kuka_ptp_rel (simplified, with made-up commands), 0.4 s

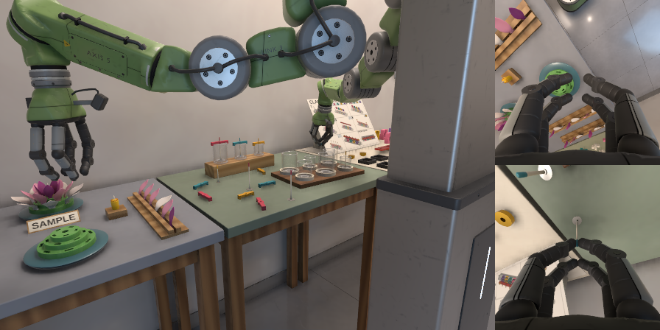R joints 29 34 17 43 153 91 63, 634 -502 884, 27 -14 -95, 48 88 0, 0, tips 18 -8 147, 18 8 147, -18 7 146, -18 -7 146. L joints 53 -25 92 45 120 148 30, 319 513 1007, 0 0 -100, -80 60 0, 16, tips 18 16 146, 18 -16 146, -18 -16 146, -18 16 146. Torso joints 772. Base. Camera -314 540 1149, 80 -54 -26, -56 -82 -4

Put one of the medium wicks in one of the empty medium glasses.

R: PTP_REL {A1 -0.14, A2 -5.64, A3 7.07, A4 5.73, A5 -4.03, A6 9.39, A7 -3.80}
R: GRIP(0.0)
L: PTP_REL {A1 0.07, A2 -0.03, A3 0.02, A4 0.01, A5 0.03, A6 0.00, A7 -0.06}
L: GRIP(15.8)
